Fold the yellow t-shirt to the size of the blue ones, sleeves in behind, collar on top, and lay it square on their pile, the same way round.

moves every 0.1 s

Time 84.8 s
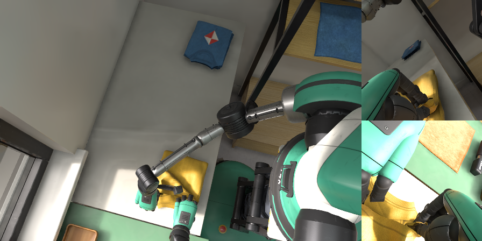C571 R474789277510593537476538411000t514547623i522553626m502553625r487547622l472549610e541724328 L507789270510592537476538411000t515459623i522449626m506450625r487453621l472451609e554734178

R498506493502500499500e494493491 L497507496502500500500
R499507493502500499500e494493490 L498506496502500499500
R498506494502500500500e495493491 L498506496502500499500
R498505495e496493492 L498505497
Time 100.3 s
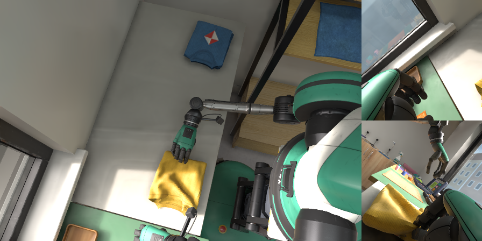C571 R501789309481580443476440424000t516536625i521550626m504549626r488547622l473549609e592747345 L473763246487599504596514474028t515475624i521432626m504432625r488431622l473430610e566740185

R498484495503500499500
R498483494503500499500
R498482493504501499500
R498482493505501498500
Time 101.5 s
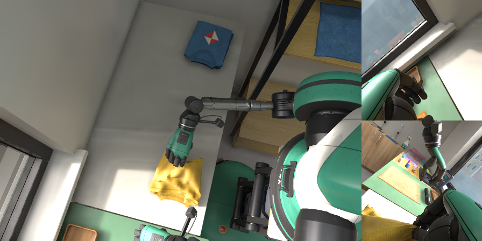C571 R498764301487592462470460414000t516536625i521550626m504549626r488547622l473549609e590745349 L473763246487599504596514474028t515475624i521432626m504432625r488431622l473430610e566740185

R496478498505502498500
R496478499504502498500
R496478499504502498500
R496479498504502498500
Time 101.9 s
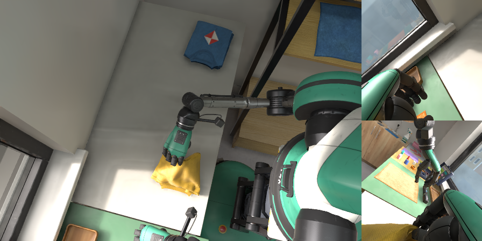C571 R496755301488594469466467412000t516536625i521550626m504549626r488547622l473549609e586744351 L473763246487599504596514474028t515475624i521432626m504432625r488431622l473430610e566740185

R495479499504502499500e487498499
R496480499504503499500
R496482499504503498500
R496484501503504499500
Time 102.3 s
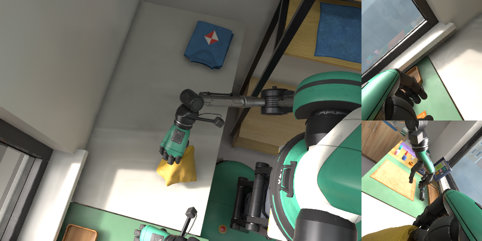C571 R494747301489596475461473412000t516536625i521550626m504549626r488547622l473549609e580743352 L473763246487599504596514474028t515475624i521432626m504432625r488431622l473430610e566740185

R496485503501506499500
R497485506501506499500
R497486507501506500500
R496488508501506500500
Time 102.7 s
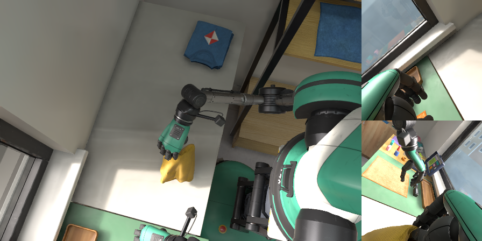C571 R492741304487597478453474416000t516536625i521550626m504549626r488547622l473549609e578742353 L473763246487599504596514474028t515475624i521432626m504432625r488431622l473430610e566740185

R496489509501505500500
R496490510501505499500
R497490510501505499500
R498491509501504500500
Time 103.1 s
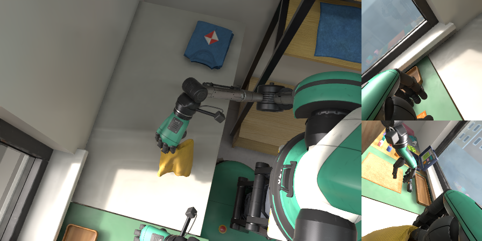C571 R491737308486597480447476419000t516536625i521550625m504549626r488547622l473549609e577741354 L473763246487599504596514474028t515475624i521432626m504432625r488431622l473430610e566740185

R498493508500503500500
R498496505500502500500
hold
hold
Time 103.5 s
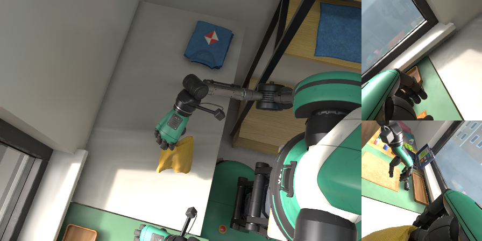C571 R490735310486597480445476420000t516536625i521550625m504549626r488547622l473549609e576741355 L473763246487599504596514474028t515475624i521432626m504432625r488431622l473430610e566740185

hold
hold
hold
hold
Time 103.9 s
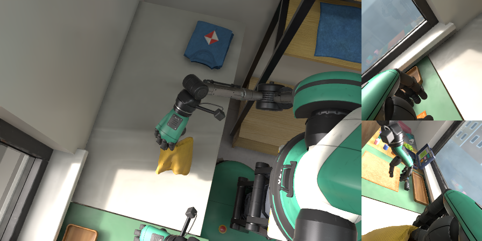C571 R490735310486597480445476420000t516536625i521550625m504549626r488547622l473549609e576741355 L473763246487599504596514474028t515475624i521432626m504432625r488431622l473430610e566740185

hold
hold
hold
hold
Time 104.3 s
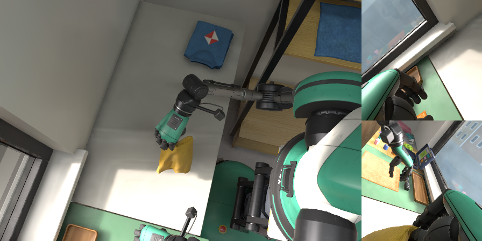C571 R490736310486597480445476420000t516536625i521550625m504549626r488547622l473549609e576741355 L473763246487599504596514474028t515475624i521432626m504432625r488431622l473430610e566740185

hold
hold
hold
hold
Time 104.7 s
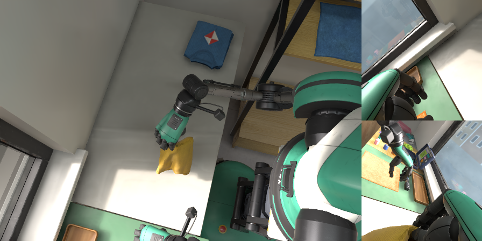C571 R490736310486597480445476420000t516536625i521550625m504549626r488547622l473549609e576741355 L473763246487599504596514474028t515475624i521432626m504432625r488431622l473430610e566740185

hold
hold
hold
hold
hold
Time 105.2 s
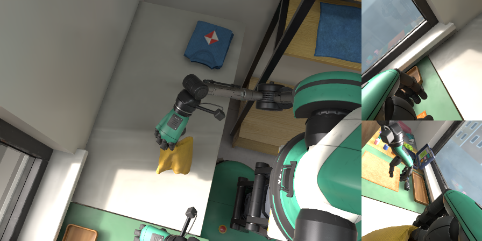C571 R490736310486597480445476420000t516536625i521550625m504549626r488547622l473549609e576741355 L473763246487599504596514474028t515475624i521432626m504432625r488431622l473430610e566740185

hold
hold
hold
hold
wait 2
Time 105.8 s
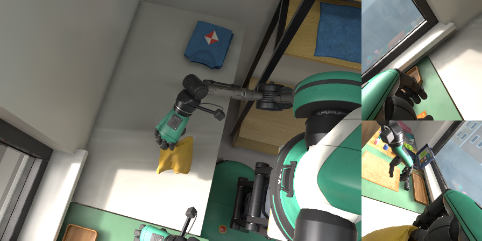C571 R490736310486597480445476420000t516536625i521550625m504549626r488547622l473549609e576741355 L473763246487599504596514474028t515475624i521432626m504432625r488431622l473430610e566740185

hold
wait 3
B501500500
B502499500
B504498500
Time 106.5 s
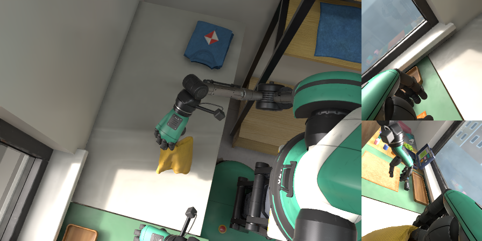C571 R490735310486597480445476420000t516536625i521550625m504549626r488547622l473549609e576741355 L473763246487599504596514474028t515475624i521432626m504432625r488431622l473430610e566740185

B505498500
B505498500
B506498500
B508498500
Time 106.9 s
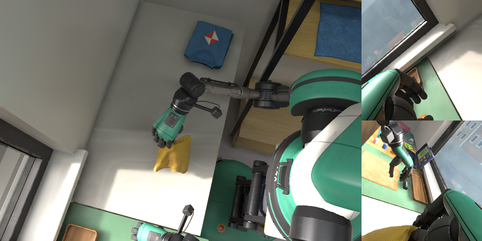C571 R488736312486597480445476420000t516536625i521550625m504549626r488547622l473549609e574741357 L471763248487599504596514474028t515475624i521432626m504432625r488431622l473430610e564740186

B508497500
B508497500
B509497500
B510496500
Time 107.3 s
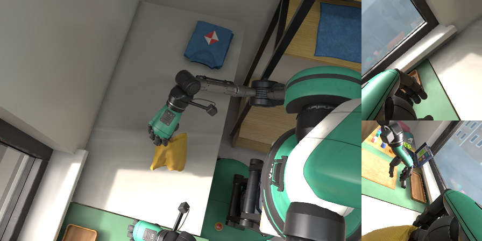C571 R485736314486597480445476420000t516536625i521550625m504549626r488547622l473549609e571741359 L467763250487599504596514474028t515475624i521432626m504432625r488431622l473430610e560740188

B510496500
B510497500
B510497500
B510496500
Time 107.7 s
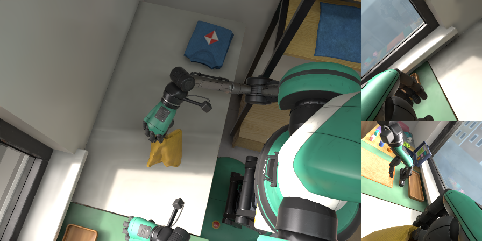C571 R481736317486597480445476420000t516536625i521550625m504549626r488547622l473549609e567741361 L463763253487599504596514474028t515475624i521432626m504432625r488431622l473430610e556740191

B509496500
B508497500
B508497500
B508497500
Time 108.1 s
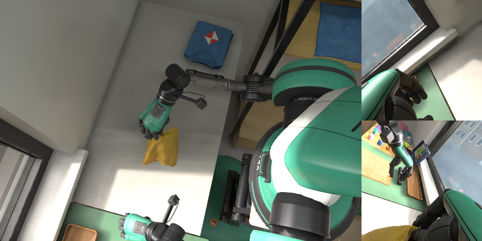C571 R477736319486597480445476420000t516536625i521550625m504549626r488547622l473549609e563741364 L460763255487599504596514474028t515475624i521432626m504432625r488431622l473430610e553740193

B507498500
B505499499
B504498500
B504498500
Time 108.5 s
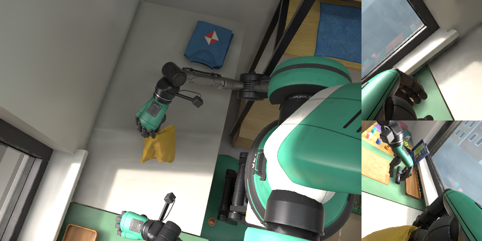C571 R475736320486597480445476420000t516536625i521550625m504549626r488547622l473549609e561741365 L458763256487599504596514474028t515475624i521432626m504432625r488431622l473430610e551740195

hold
hold
hold
hold
